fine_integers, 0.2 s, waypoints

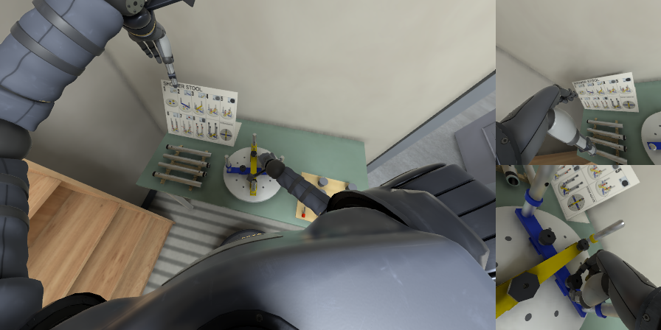R 439 -234 71, 0 -18 -98, 100 1 0, 17, tips 13 24 124, 16 67 126, 7 45 70, -10 42 62, -21 41 56. L 603 24 540, 0 0 -100, -100 0 0, 96, tips 15 12 123, 21 -106 124, 4 -106 125, -13 -107 122, -28 -104 102. Base. Head -20 62. Camera 111 -23 820, 44 -16 -88, -34 -94 0
43931,-23389,7144,21197,21356,-1862,1692,1264,2407,12417,1553,6729,12555,668,4470,6962,-998,4206,6237,-2118,4055,5650,60292,2378,53951,-22219,22204,17,9600,1510,1199,12309,2107,-10567,12423,400,-10621,12529,-1251,-10688,12155,-2813,-10439,10221,0,0,0,-3476,10820

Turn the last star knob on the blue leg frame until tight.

43954,-23222,7188,21207,21342,-1830,2155,1064,2107,12417,1853,7029,12555,667,4467,6879,-1003,4202,6252,-2079,4061,5650,60295,2428,53943,-22222,22206,9,9600,1510,1198,12309,2107,-10567,12423,400,-10621,12529,-1251,-10688,12155,-2813,-10439,10221,2,-1,3,-3451,10812
